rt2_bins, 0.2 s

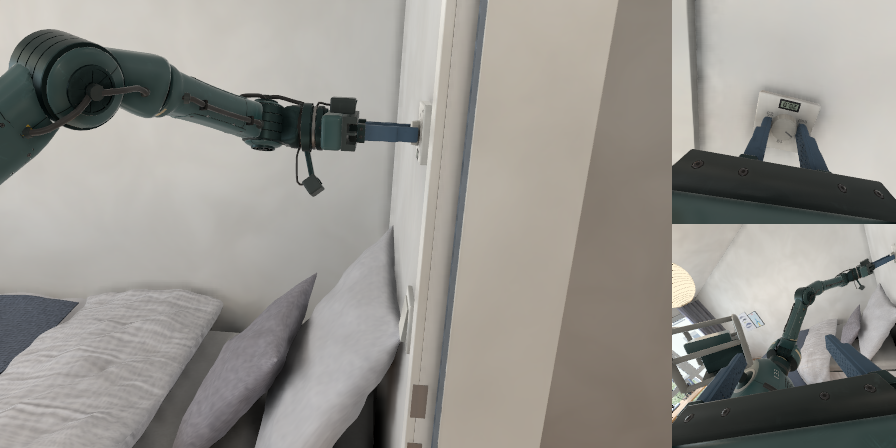R 344 -51 1515, -49 87 -7, 84 45 -32, 110. L 570 666 1406, 100 0 0, 0 100 -2, 35. Camera 518 -143 1507, -5 96 -29, 100 7 4

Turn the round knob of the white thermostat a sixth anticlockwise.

0 128 128 128 128 128 128 0 128 128 128 129 128 128 148
